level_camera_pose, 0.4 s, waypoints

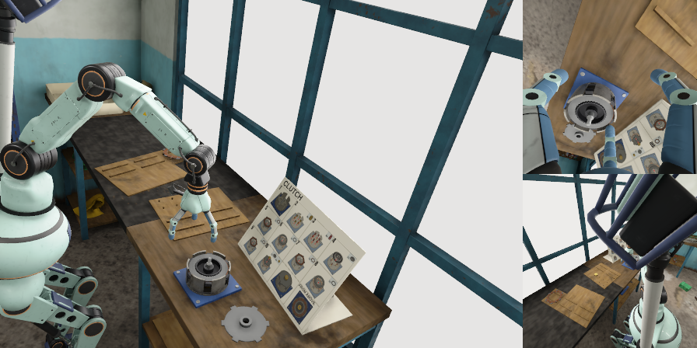R -101 787 1023, -1 100 0, 82 1 58, 129, tips 0 -73 146, 62 36 147, -63 37 147. Base. Camera 922, 7 48 88, 99 -15 0
R475697506499600500582501558129t500500500i500500500m500500500 B500500500

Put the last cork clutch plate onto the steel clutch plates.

B498538500
